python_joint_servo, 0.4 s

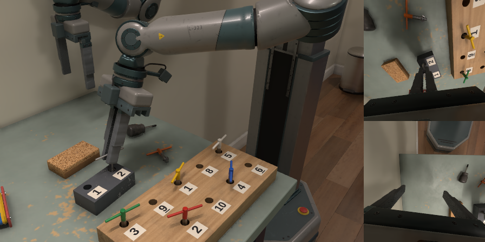R joints 35 13 -19 86 23 -114 19, 644 -229 132, 0 0 -100, 0 100 0, 128. L joints 57 17 -77 70 43 -69 54, 747 92 75, 34 0 -94, 2 100 0, 8. Torso joints 915. Camera 1054 649 523, -59 -63 -50, -73 68 1
right.servo_j([0.604, 0.221, -0.336, 1.494, 0.401, -1.995, 0.340])
right.gripper.move(0.128)
left.servo_j([0.990, 0.295, -1.339, 1.218, 0.742, -1.206, 0.949])
left.gripper.move(0.008)
torso.move(0.915)

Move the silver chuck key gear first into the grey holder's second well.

right.servo_j([0.603, 0.221, -0.337, 1.492, 0.401, -1.992, 0.339])
left.servo_j([0.980, 0.284, -1.359, 1.179, 0.737, -1.165, 0.949])
left.gripper.move(0.000)
torso.move(0.916)
